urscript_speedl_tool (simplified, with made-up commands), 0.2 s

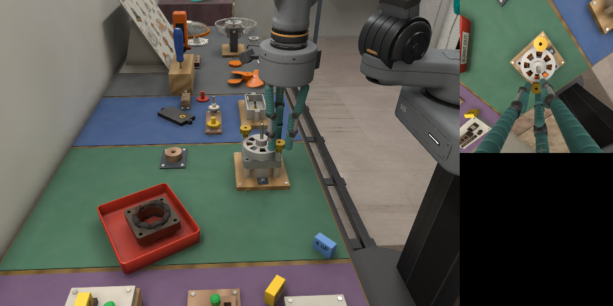R 99 387 615, -1 100 0, -8 -1 100, 24. Base. Camera 489, 0 56 83, 100 1 0

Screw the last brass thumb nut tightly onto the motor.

speedl(in_tool([0.000, 0.000, 0.000, 0.03, 0.00, 0.94]), a=5)
rq_move(230)
set_base([0.000, 0.000, 0.00])
